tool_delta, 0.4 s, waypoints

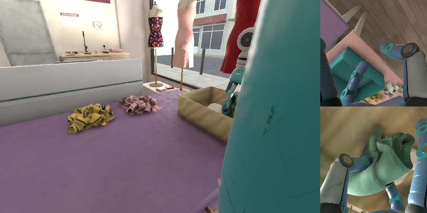R 291 207 485, 0 100 -1, -55 0 84, 8, tips 0 -8 120, 75 0 122, 0 13 119, -75 0 122. L -303 14 -217, -2 100 0, 63 1 -78, 30, tips 0 22 123, 95 0 110, 0 -21 123, -93 0 111. Base. Head -58 25. Camera 1116, 0 42 91, 100 0 0

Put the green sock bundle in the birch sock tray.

R500496523501500500492t500516489i500500500m500476484r500500500 L500500500500500500501i501500498m500500500r497500497 B500500500 E500500
